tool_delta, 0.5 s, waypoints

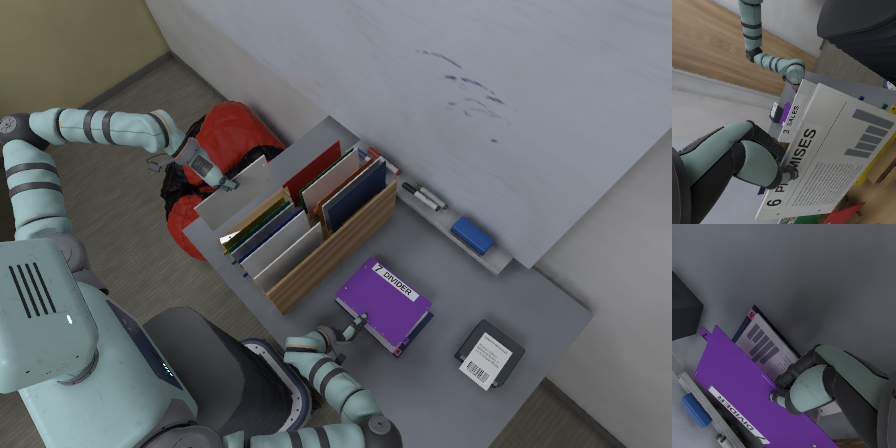R -5 1050 256, 74 1 67, 8 99 -10, 0, tips 13 33 104, 18 41 105, 2 41 104. L -315 803 523, 30 91 27, -68 1 73, 0, tips 12 -33 104, 16 -44 105, 3 -45 105. Base. Camera 1872, -7 89 45, 100 8 0

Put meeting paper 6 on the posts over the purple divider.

R499501497499500500500t504529484i497480489m502493496 L500500501500500500500t502484494i501511496m501504498 B500500500
